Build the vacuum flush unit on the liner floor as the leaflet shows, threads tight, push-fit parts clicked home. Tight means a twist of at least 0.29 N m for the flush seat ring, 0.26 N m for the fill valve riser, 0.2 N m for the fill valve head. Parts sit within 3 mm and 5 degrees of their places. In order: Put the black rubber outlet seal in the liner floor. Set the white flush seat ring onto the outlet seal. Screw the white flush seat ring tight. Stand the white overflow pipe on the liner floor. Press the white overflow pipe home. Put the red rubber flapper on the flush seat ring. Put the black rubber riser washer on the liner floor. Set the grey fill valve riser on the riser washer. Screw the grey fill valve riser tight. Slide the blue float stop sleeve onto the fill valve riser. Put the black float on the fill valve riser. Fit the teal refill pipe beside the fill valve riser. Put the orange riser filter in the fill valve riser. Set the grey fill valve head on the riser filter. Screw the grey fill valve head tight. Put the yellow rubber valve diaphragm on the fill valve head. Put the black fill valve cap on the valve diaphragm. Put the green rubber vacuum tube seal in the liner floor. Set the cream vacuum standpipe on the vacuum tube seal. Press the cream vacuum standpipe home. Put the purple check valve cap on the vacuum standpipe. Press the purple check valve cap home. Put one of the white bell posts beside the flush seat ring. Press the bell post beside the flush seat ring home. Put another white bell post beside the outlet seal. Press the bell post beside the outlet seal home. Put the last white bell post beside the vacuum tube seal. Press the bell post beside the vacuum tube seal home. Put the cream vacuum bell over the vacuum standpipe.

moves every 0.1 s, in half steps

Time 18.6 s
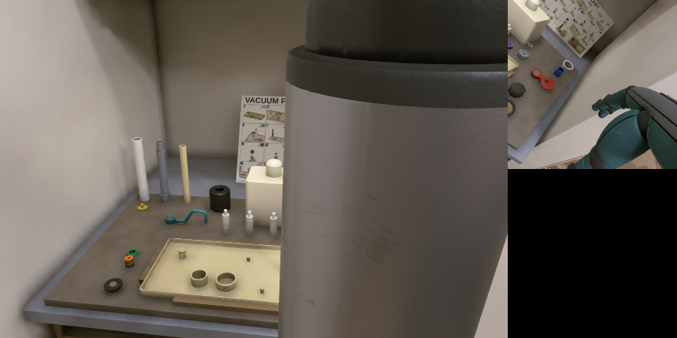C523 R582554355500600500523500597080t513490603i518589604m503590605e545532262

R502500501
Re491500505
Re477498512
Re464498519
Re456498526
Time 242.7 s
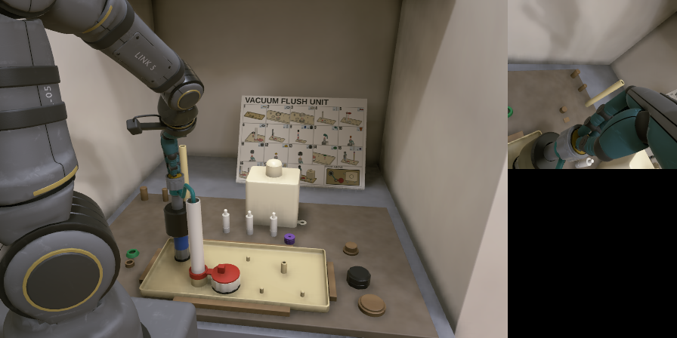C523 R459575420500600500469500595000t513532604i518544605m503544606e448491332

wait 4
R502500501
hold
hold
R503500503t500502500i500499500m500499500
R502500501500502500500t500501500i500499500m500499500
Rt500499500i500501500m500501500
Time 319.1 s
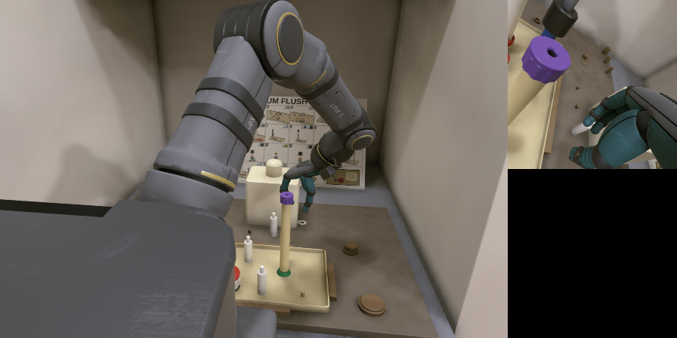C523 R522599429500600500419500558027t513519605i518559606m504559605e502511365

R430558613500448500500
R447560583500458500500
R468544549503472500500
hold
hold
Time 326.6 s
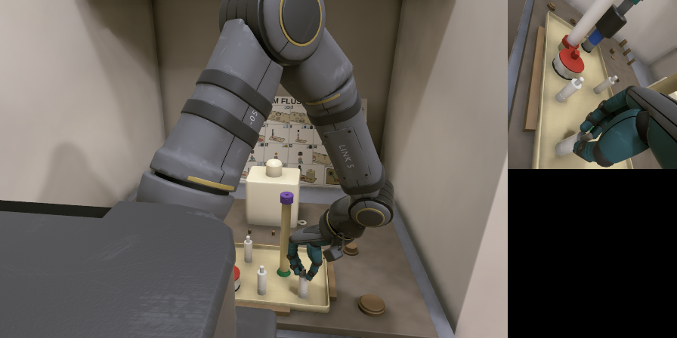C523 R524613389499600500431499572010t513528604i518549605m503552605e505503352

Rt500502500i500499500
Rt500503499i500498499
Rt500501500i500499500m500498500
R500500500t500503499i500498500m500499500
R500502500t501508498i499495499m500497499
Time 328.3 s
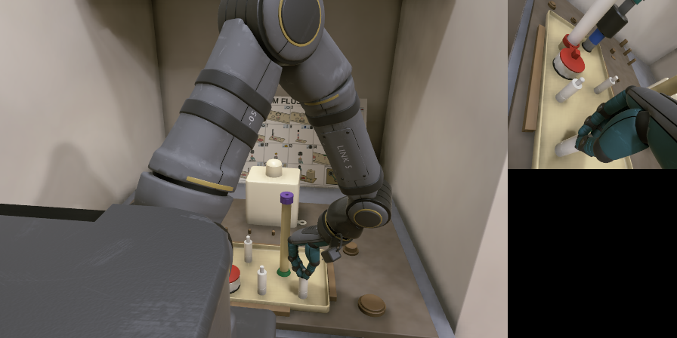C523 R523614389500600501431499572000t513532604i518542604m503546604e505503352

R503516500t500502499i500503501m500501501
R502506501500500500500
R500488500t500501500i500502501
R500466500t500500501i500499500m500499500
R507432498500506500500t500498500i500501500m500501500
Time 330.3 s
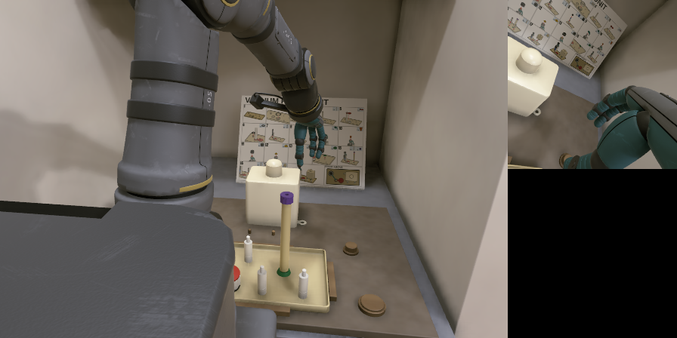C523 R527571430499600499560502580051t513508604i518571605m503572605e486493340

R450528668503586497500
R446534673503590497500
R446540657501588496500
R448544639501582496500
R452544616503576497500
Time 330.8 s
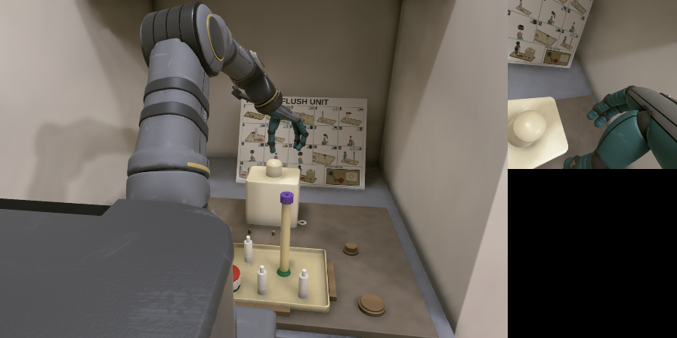C523 R518577460500600499593501536051t513508604i518571605m503572605e479511371

R460544586501568498500
R470538558503556500500
R480528530503536500500
hold
hold
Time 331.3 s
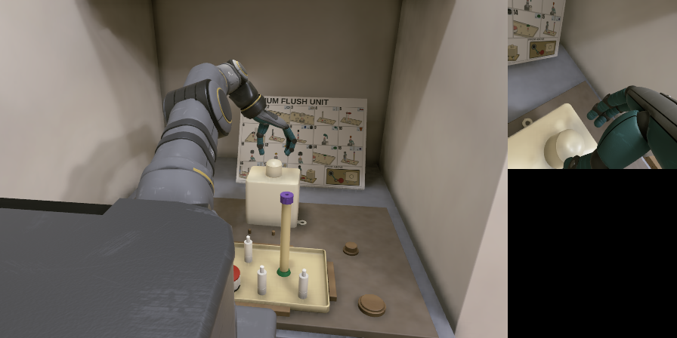C523 R513583469500600500600500507051t513508604i518571605m503572605e479537386

R499500502500502500500
hold
hold
hold
hold
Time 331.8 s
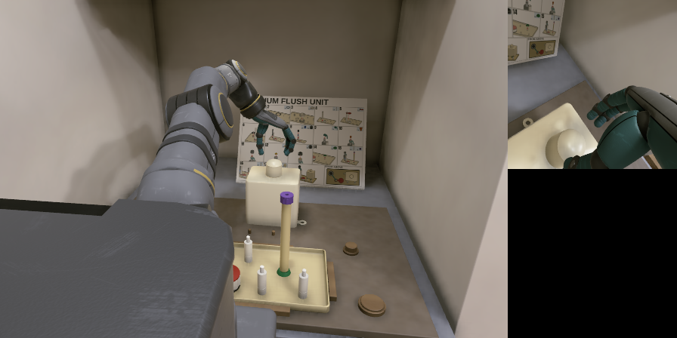C523 R513583470500600500600500507051t513508604i518571605m503572605e480539387

R501516498
R501534498
R501550498
R501552498t500504500i500498500m500497500
R501540498t500509500i500492500m500492500
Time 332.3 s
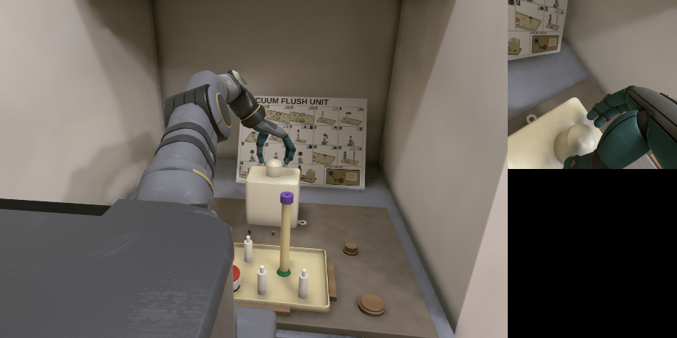C523 R513590469500600500600500507048t513509604i518570605m503570605e479539387

Rt500513500i500488500m500488500
Rt500511500i500488500m500488500
Rt500503499i500499499m500499499
Rt500511498i500496499m500498499
Rt501519495i499491498m500496498
Rt501519495i499489498m500494498
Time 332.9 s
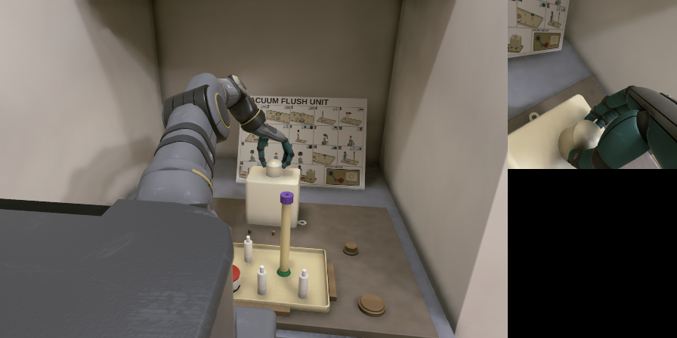C523 R513592469500600500600500507034t513517604i518563605m503564605e479539387

R501498498t501520495i499487497m501491498
R501488498m501490498
R501472498502496501500
R504458498502476501500
R506442492500452500500
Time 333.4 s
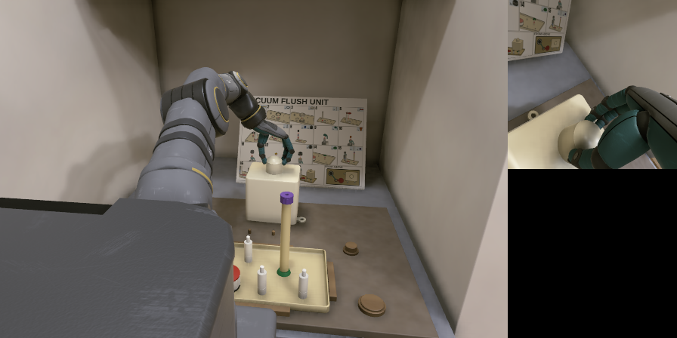C523 R513589469500600500599500512034t513517604i518563605m503564606e478537386

R511420480500426500500
R513400469500408500500
R511384458500398500500
R509376451500392500500
R507376444500392500500
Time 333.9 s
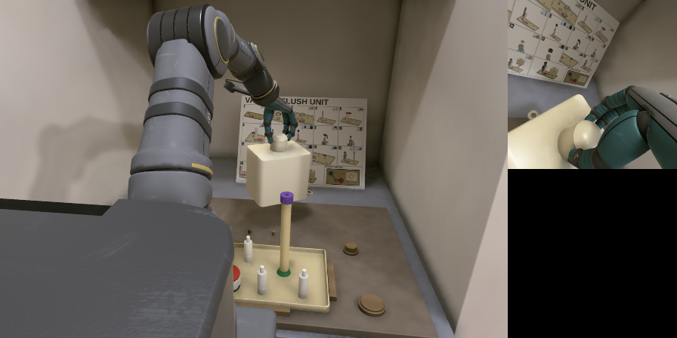C523 R515570463499600500575501566034t513517604i518563605m503564606e480511371

R507376438500390500500
R506382433501390498500
R504386429503390500500
R504396423503390500500
R501402420502390501500
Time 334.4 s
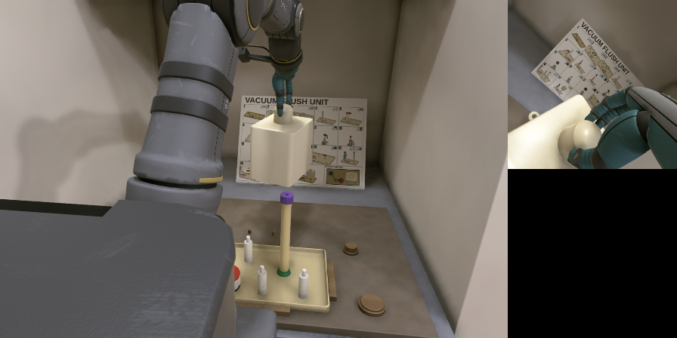C523 R516550450500600500515500599034t513517604i518563605m503564606e491498351

R499414416502390501500
R499422413502390501500
R498434408502388501500
R499442403500388503500
R499454401500388503500
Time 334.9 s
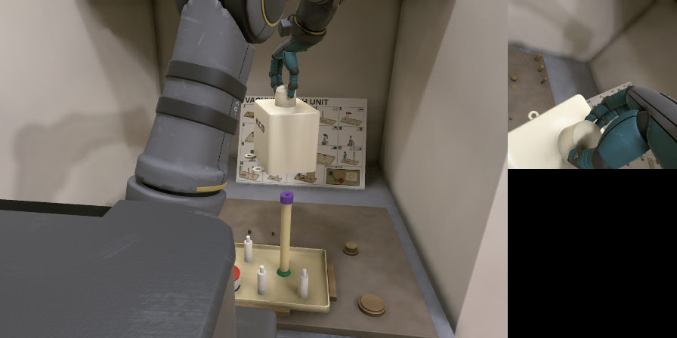C523 R516537434501600500447501585034t513517604i518563605m503564606e496496344

R500466396499388504500
R501482395500390503500
R501496395497390503500
R504514400497390503500
R505530409497394503500
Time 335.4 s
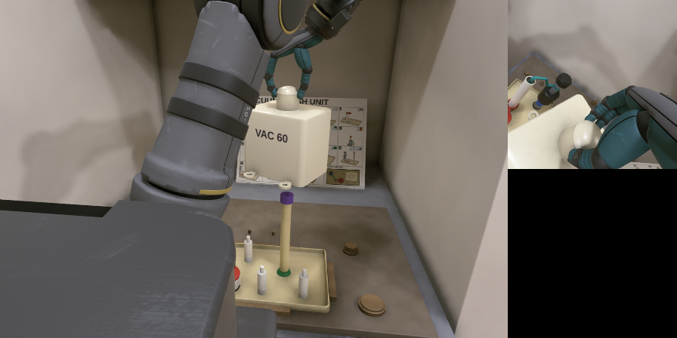C523 R516536415501600501405501531034t513517604i518563605m503564606e500497344

R504542429497408503500
R505548450497426503500
R503560471497452503500
R501574486499474502500
R499588494
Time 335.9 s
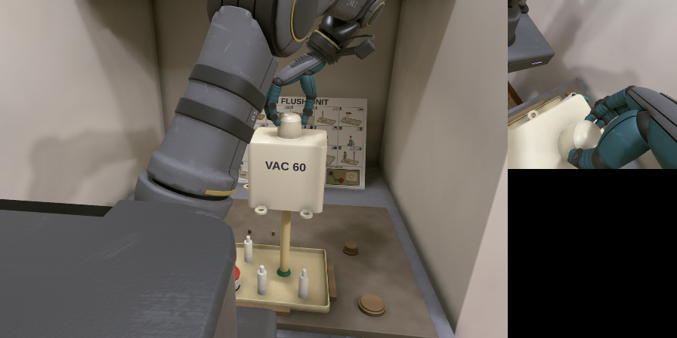C523 R516547407499600500400499492034t513517604i518563605m503564606e503499345

R500598497
R501604498
R500606500
R500602500
R500590500
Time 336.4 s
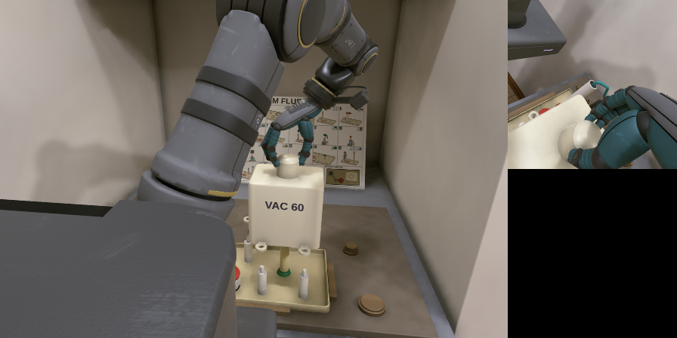C523 R516566407499600500400499491034t513517604i518563605m503564606e505500346

R500564500
hold
hold
hold
hold
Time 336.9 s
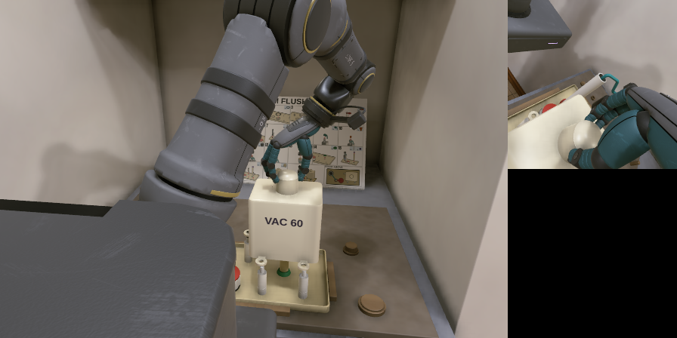C523 R516573407500600500400500491034t513517604i518563605m503564606e506501347

hold
R500500500500496500500
R502502501502494501500
R502502501502492501500
hold
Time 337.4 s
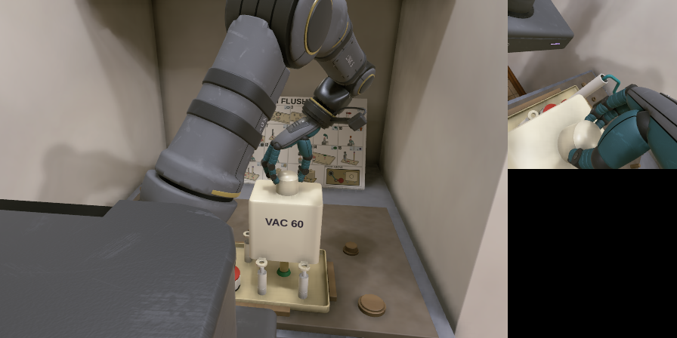C523 R516573407499600501401499488034t513517604i518563605m503564606e507502348

hold
hold
hold
hold
R500500500502500501500
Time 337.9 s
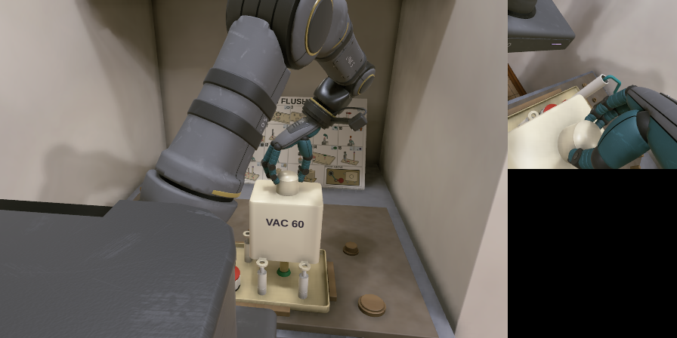C523 R516573407499600501401499487034t513517604i518563605m503564606e507502348

R500504500
R500508500
R500510500
R501512498t500520495m501491497
R501512498
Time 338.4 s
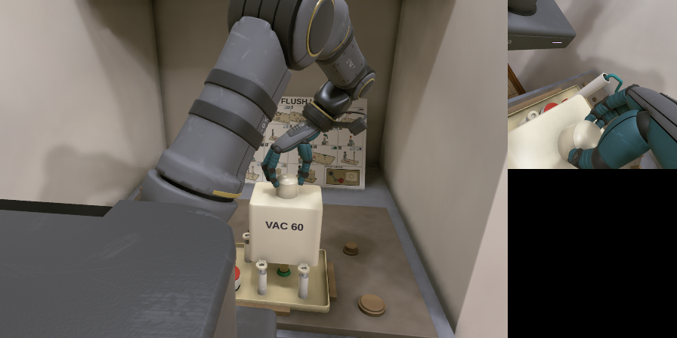C523 R516575407499600502401499487034t513517604i518563605m503564605e507502348

R501512498
R500512500
R500512500
R500510500
hold
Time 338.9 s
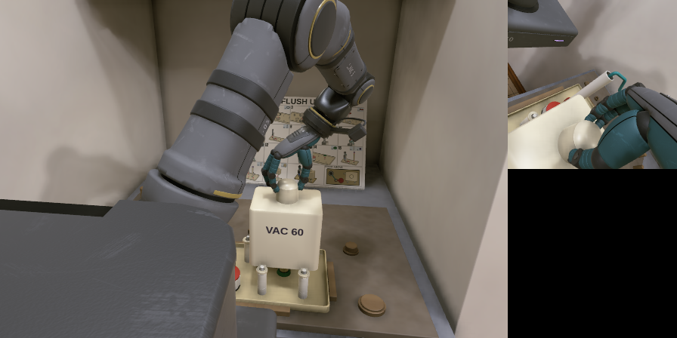C523 R516577407498600502401499487034t513517604i518563605m504564605e508503349

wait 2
R500504503t502532489i500480495m500486496
R500508503t504544479i499471489m500481493
R500512503t505544478i499471489
R500516503t505545477i500470489m501480493
R502520504500502500500i503470489
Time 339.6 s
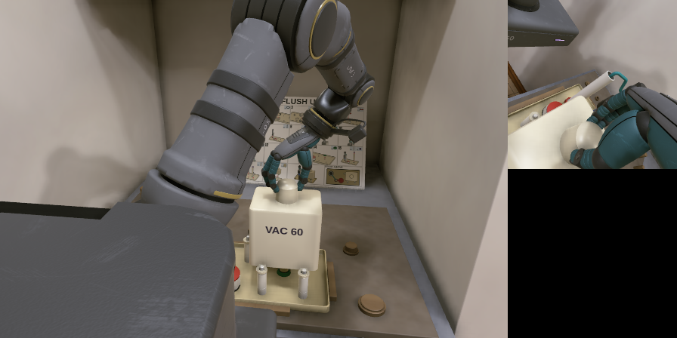C523 R516578407499600502401499487032t511517604i515562605m502563605e508503349

R502524504m502480493
R502528504t507545476i502469488m502481494
R502530504
R499528504
hold
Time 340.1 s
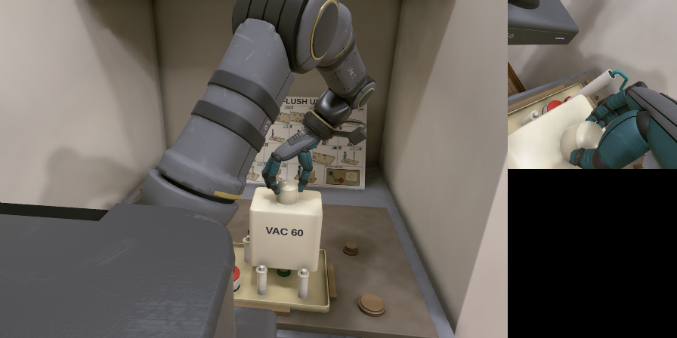C523 R517579407499600502401499488032t511517604i516561605m502563605e508503349

R499528504498500499500
hold
hold
hold
R500516503t503526492i501484496m501491498
R502504501500502500500t500501500i500500501m500499500
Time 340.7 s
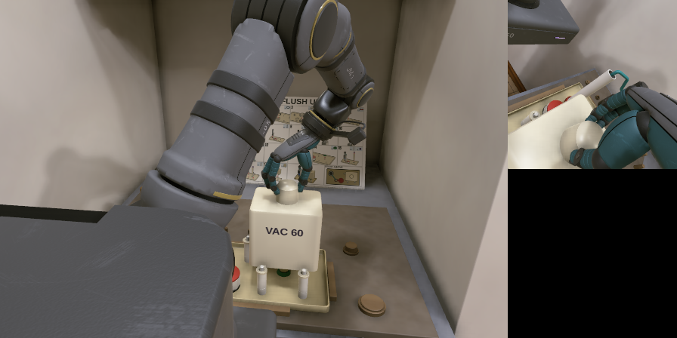C523 R516579407499600503401499487033t512516604i517561605m503563605e508503349

R502502501t500499500i499501500m500501500
R503502500500500500500t499499500i499501500m500502500
R502502501500500500500t499499499i499501499m500502500
Rt500498500i499502500m500502500
Rt500491500i500508500m500508500
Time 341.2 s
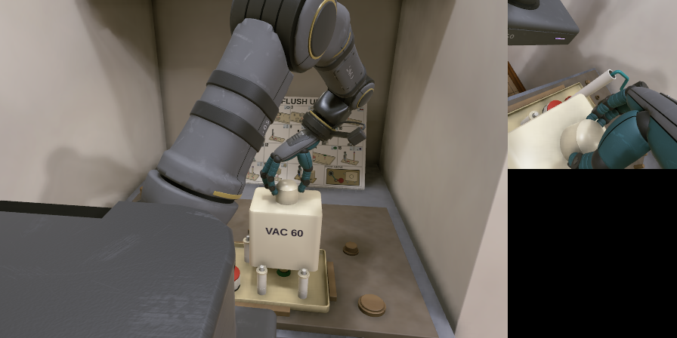C523 R516579407499600502401499488041t511513604i516566605m503567605e508503348

R502496501t501491500i501512500m500509500
R502468501t501495500i501509500m501506500
R500434500i501502500m501501500
R500400500i501497500m501498500
R500382500
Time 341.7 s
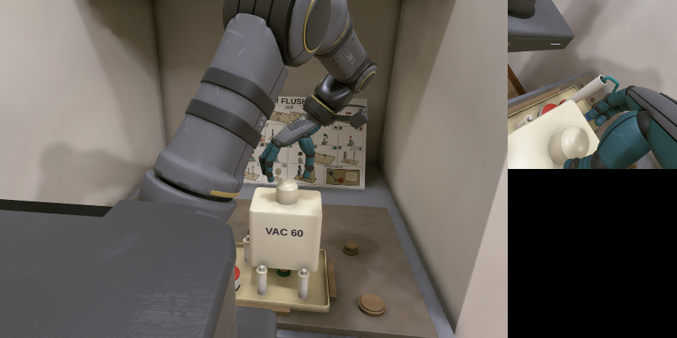C523 R517569407499600503401499488054t512506604i518573605m504573605e506501347

R500380500
R500390500
R500422500
hold
hold
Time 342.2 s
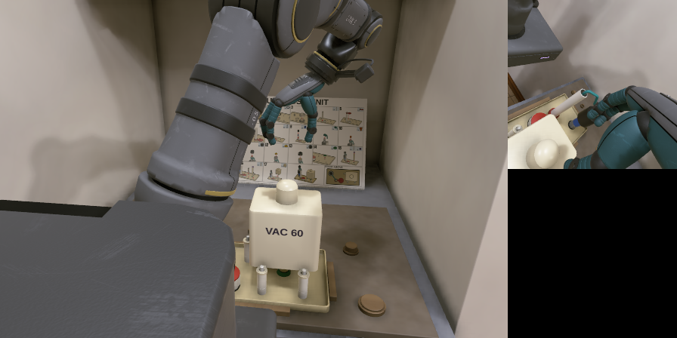C523 R517553407499600503401499488053t512506604i518572605m504572605e503499345

hold
R500498500
hold
hold
hold
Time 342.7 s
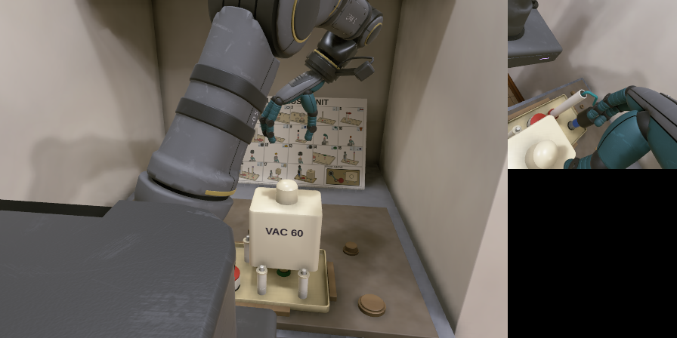C523 R516553407499600502401499488053t512506604i518572605m504572605e503499345

hold
hold
hold
hold
hold
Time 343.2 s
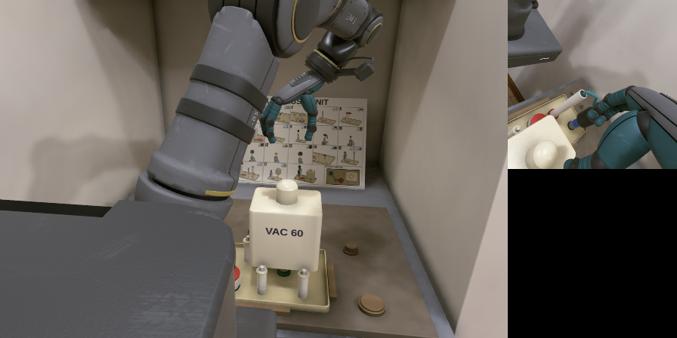C523 R516553407499600502401499488053t512506604i518572605m504572605e503499345

done
